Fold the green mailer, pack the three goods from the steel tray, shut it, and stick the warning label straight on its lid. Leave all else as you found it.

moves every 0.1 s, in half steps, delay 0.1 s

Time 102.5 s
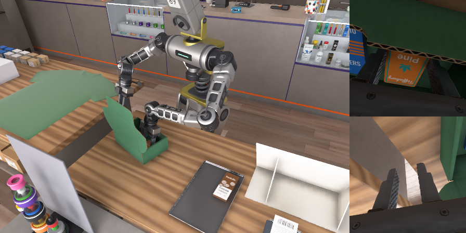C536 R419698540475594477568501427027e418668619 L456727490480596483567500426057e530669465

L500500500500500500513
L500500500
hold
hold
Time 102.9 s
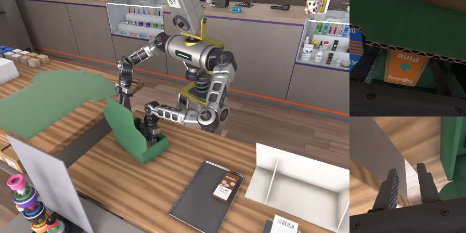C536 R419698540475594477568501427027e418668619 L456727490480596483567500426070e530669465

L502472501
L501420503
L507384498
L517380489e502446471
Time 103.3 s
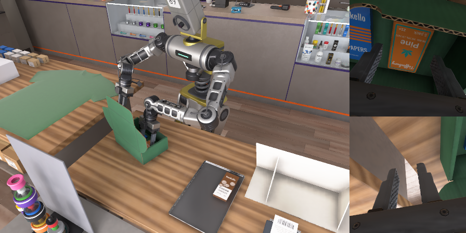C536 R419698540475594477568501427027e418668619 L457713490480596483567500426070e529664462

L538406465503496497500
L566450434506492494500
L584482413510488491500
L588498408510488491500
